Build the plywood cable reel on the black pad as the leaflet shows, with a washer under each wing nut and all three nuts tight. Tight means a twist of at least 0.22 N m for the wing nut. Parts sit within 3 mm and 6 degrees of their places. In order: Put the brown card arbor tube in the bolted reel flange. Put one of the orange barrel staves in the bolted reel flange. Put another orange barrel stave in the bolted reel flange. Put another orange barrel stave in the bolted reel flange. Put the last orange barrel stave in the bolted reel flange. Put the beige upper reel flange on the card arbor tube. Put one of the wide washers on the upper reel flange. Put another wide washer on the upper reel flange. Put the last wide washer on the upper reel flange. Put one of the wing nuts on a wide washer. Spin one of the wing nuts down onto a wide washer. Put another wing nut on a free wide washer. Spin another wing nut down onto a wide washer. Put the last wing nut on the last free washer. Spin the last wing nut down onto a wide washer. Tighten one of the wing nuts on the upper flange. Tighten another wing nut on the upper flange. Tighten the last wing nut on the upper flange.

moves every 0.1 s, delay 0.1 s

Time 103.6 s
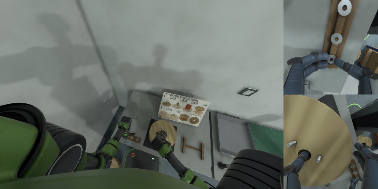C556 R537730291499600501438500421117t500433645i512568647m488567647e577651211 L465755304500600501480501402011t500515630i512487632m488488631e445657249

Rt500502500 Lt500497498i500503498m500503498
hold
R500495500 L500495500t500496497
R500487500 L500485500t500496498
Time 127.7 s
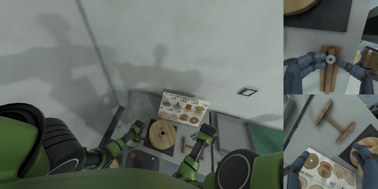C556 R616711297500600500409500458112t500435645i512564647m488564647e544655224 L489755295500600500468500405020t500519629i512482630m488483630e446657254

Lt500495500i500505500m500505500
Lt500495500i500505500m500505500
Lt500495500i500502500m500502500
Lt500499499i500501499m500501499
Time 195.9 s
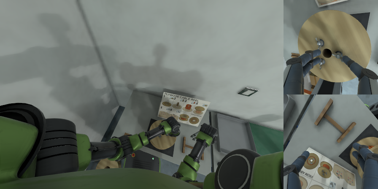C556 R616711297500600500409499458112t500435645i512564647m488564647e544655224 L552721302475596512587527460054t500538646i512467647m488466647e472653267

L497499496t500498500
L495499494t500498500
L492499492t500497500
L489500491
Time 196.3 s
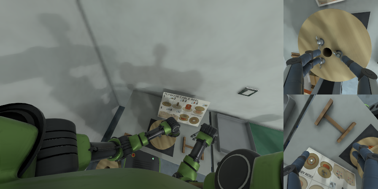C556 R616711297500600500409499458112t500435645i512564647m488564647e544655224 L551721301475596512587527460053t500537646i512467647m488466647e471653266

L485500492t500497499
L483500495
L482500500t500497499
L482500505
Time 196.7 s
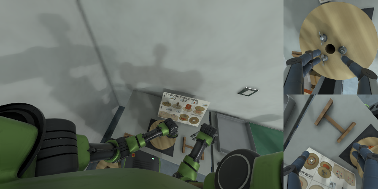C556 R616711297500600500409499458112t500435645i512564647m488564647e544655224 L548721300475596512587527460052t500536645i512467647m488466647e468654265

L485500511
L489500515
L494500517t500496500
L499499517
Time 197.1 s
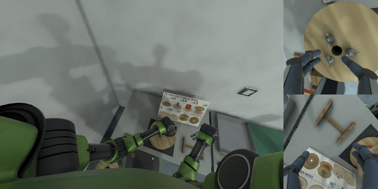C556 R616711298500600500409499458112t500435645i512564647m488564647e544655224 L544721304475596511587527460052t500535645i512467647m488466647e465655265

L505499516
L510499514
L514499510
L516499505t500501501
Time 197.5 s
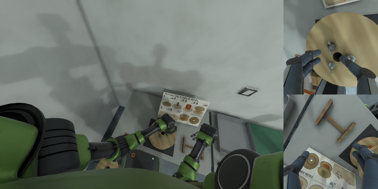C556 R616711298500600500409500458112t500435645i512564647m488564647e544655224 L545721308475596511587527459047t500531645i512467647m488466647e468654267

L517500500t500503501
L517500495t500505501
L514500490
L511500486t500507501
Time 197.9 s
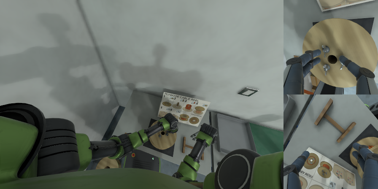C556 R616711297500600500409500458112t500435645i512564647m488564647e544655224 L551721308475596511587527460047t500530645i512467647m488466647e473652269

L506500482t500507500
L501500481t500507500
L495500482t500505500
L491500483t500504500
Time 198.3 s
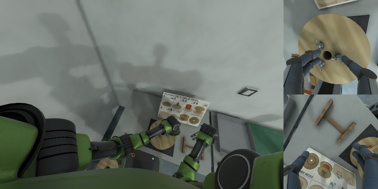C556 R616712297500600500409499458112t500435645i512564647m488564647e544655224 L553721303475596512587528460052t500536646i512467647m488466647e473652268

L487500487t500502500
L486500491
L487500495t500499500
L490499498t500497500
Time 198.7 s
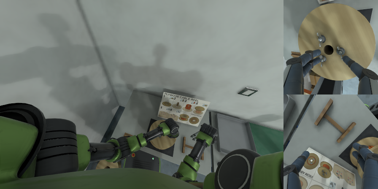C556 R616711297500600500409499458112t500435645i512564647m488564647e544655224 L549721300475596512587527460056t500540646i512467647m488466647e470654265

Lt500496500
L496499500t500495500
L499496500t500495500
L502493500t500494500
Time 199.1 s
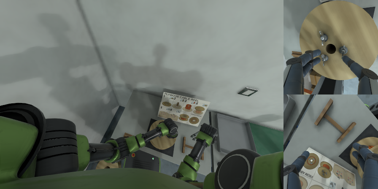C556 R616711297500600500409499458112t500435645i512564647m488564647e544655224 L548721300475596512587527460055t500539646i512467647m488466647e468654265

L505491501t500494499
L508490501t500494499
L509491502
L510492501t500499500
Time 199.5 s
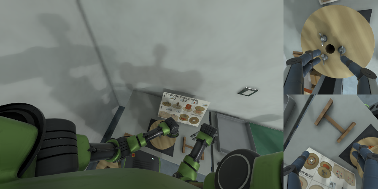C556 R616711297500600500409499458112t500435645i512564647m488564647e544655224 L550719300475596512587527460049t500533645i512467647m488466647e469654265

Lt500502501
L504496500
hold
Lt500501500
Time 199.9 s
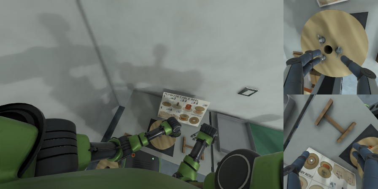C556 R616711297500600500409499458112t500435645i512564647m488564647e544655224 L552717301475596512587528460050t500534646i512467647m488466647e472653266

L499499499
hold
R498499500t500504500i500496500m500497500 L498499500t500495500i500505500m500505500
R491497501500496500500t500512500i500488500m500489500 L493496503500499499500t500489500m500511500
R482495503500492500500t500512500m500489500 L486492508500499498500t500495500i500506500m500506500
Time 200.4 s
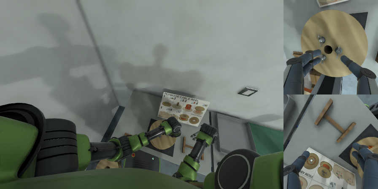C556 R616711298500600500410499457108t500437646i512562647m488562647e544655224 L552717301475596512587527460047t500533646i512469647m488468647e472653266

R466496506499485500500t500512500i500489500m500489500 L473491517499497496500t500494500i500506500m500506500
R451497509498478499500t500512500i500489500m500489500 L461491527499496494500t500497500i500506500m500503500
R437498512493471497500t500512500i500488500m500489500 L448491536498494493500t500496499i500502499m500503499
R429498515490467496500t500512500i500488500m500489500 L440491542497493491500t500498500i500502500m500502500
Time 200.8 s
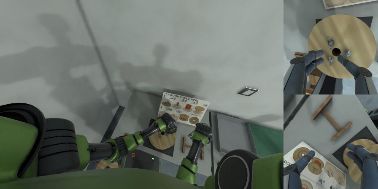C556 R602710301501600497421499439075t500454646i512546647m488546647e543654217 L541714309480598509590522463032t500525646i512476647m488476647e463655265

R424499515496465499500t500512500i500488500m500489500 L436490545497493491500
R423499515505464504500t500512500i500488500m500488500 L435490546497493491500
R423500513508463507500t500512500i500488500m500488500 L435490546497493491500i500501500
R422499513506463506500t500512500i500488500m500488500 L435491545497493491500
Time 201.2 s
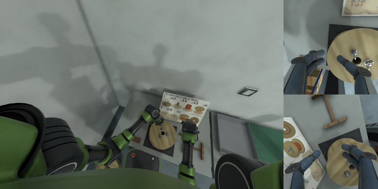C556 R582710305504600495446498416051t500467646i512534647m488535647e548653210 L524711322489599504594512469030t500524646i512476647m488477647e455656262

R422499514503463504500t500512500i500488500m500487500 L441493540498493492500
R423501515501464503500t500508500i500488500m500487500 L449496536498494493500
R430507514501467502500t500506500i500494500m500494500 L462502526
R440513512500472502500t500504500i500495500m500494500 L474506518499497497500
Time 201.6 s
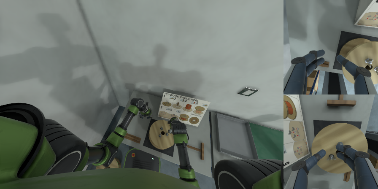C556 R557710310501600499484500401024t500479646i512520647m488521647e556652207 L506709335499600501597502476030t500524646i512477647m488477647e451657262

R458517508500481502500t500505499i500497499m500497499 L486506509
R475518504500489501500t500501500i500498500
R489514501
hold
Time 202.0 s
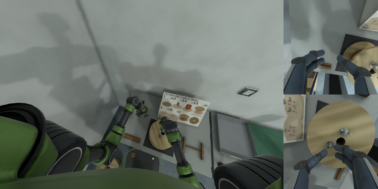C556 R544716312501600499505499400017t500483645i512517647m488517646e561653210 L501711338501600500597499478030t500524646i512477647m488477647e450657262

R498503499501499501500
hold
hold
hold
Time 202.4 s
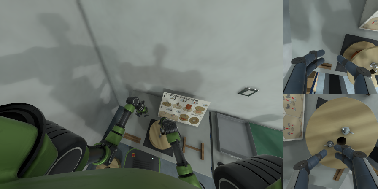C556 R543717313500600500506500400017t500482646i512517647m488517646e561653211 L501711338500600500598500478030t500524646i512477647m488477647e450657262

R500501499500504500500 L500499499
R500502499500506499500
R499504499502501495500
R498506498505494490500
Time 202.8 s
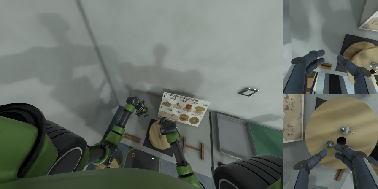C556 R544718313500600500502500400017t500482646i512517647m488517646e562653211 L501711338500600500598500478030t500524646i512477647m488477647e450657262

R498509498506490488500
R498511497505489489500
R498512498
R499512498501497497500
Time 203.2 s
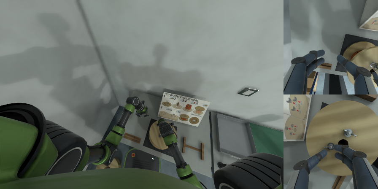C556 R543721313512599506512504401017t500482646i512517647m488517646e565653211 L501711338500600500598500478030t500524646i512477647m488477647e450657262

R500509500500507501500
R500505501498517505500
R501502501497524507500
R501500501498527508500
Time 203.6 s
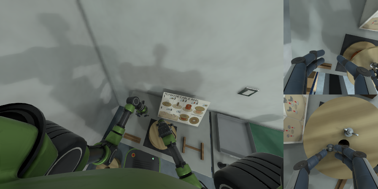C556 R543724313511599504504504400017t500482646i512517647m488517646e565653212 L501711338500600500598500478030t500524646i512477647m488477647e450657263

R501500501498528509500
R501500501499528508500
R501500501499528506500
R501500501500528503500
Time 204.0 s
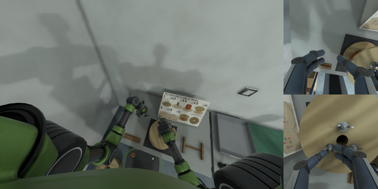C556 R543724313502600500473500404018t500482646i512517647m488517646e564654215 L501711338500600500598500478030t500524646i512477647m488477647e450657262

R501500501500528501500
R501500500500528500500
R501500500500528500500i500500499
R501501500500528500500
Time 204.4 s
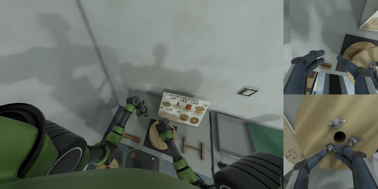C556 R544724314500600500445499417018t500482646i512517647m488517646e563655218 L501711338500600500598500478030t500524646i512477647m488477647e450657262

R501501500500528500500
R501501500500529500500t500501500
R501500500500529499500
R501500500499528499500i500499500
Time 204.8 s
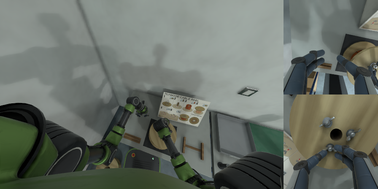C556 R544724314499600500422500438017t500482646i512517646m488517646e562656223 L501711338500600500598500478030t500524646i512477647m488477647e450657262

R501501500499528500500
R501501499499528500500
R501501499500529500500i500499501
R501501499500529500500
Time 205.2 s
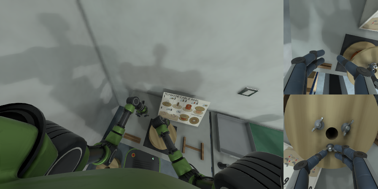C556 R544724314500600500406500465017t500483646i512517646m488517646e560657228 L501711338500600500598500478030t500524646i512477647m488477647e450657262

R502501498502529501500
R502501498504527502500t500500499
R502501498505522502500
R501501498505517502500
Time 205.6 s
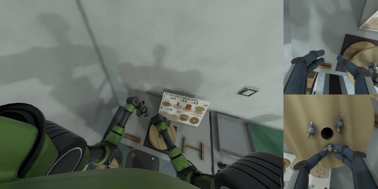C556 R545724314499600503400499495017t500482645i512517647m488517646e559657232 L501711338500600500598500478030t500524646i512477647m488477647e450657262

R501501498504513502500
R501501498503511501500t500500501
R501501498503510501500t500499500i500499499
R501501498503510501500t500502500i500497499m500498500
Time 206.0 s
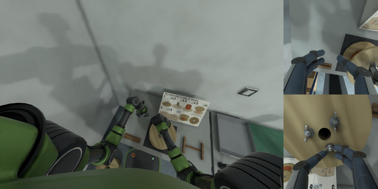C556 R545724314498600507400497509017t500482645i512516647m488517646e558657232 L501711338500600500598500478030t500524646i512477647m488477647e450657262

R501501497503510501500t500504498i500496498m500497499
R500501497503510501500t500504499i500496499
R500501497503510501500m500498499
R500501497503510500500
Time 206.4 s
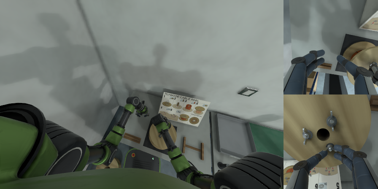C556 R545724314498599511402496519015t500484644i512517646m488514645e559657231 L501711338500600500598500478030t500524646i512477647m488477647e450657262

R500501497503510500500
R500501497504510500500
R500499499499498500500
hold
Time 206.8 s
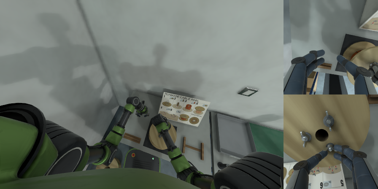C556 R545724314500599514404496529015t500484644i512517646m488514645e559657231 L501711338500600500598500478030t500524646i512477647m488477647e450657262

hold
hold
hold
R499500499501493500500
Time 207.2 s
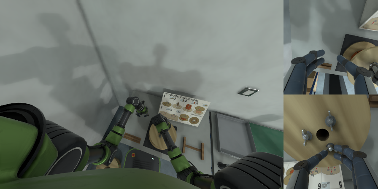C556 R545724314499599512403496524014t500484644i512517647m488514645e559657231 L501711338500600500598500478030t500524646i512477647m488477647e450657262

R499500500501487500500t500499500i500498499m500502501
R499500500501482500500t500497501i500501500m500504501
R499498499500482500500t500496501i500503500m500505501
R499490499500486500500
